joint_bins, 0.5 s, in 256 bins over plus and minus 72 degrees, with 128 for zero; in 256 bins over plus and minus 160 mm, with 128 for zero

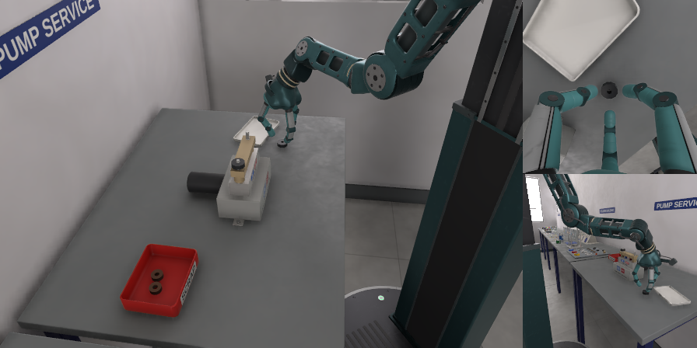R joints 85 19 68 34 -63 121, 173 -442 46, 0 0 -100, -82 57 0, 42, tips 0 -29 152, 26 15 153, -26 15 153. Torso joints 824. Base. Camera 643 434 687, -33 -71 -62, -90 44 -3

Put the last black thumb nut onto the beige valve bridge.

128 130 118 130 135 123 73 128 128 128 128 128 128 128 128 128 128 128 128 128
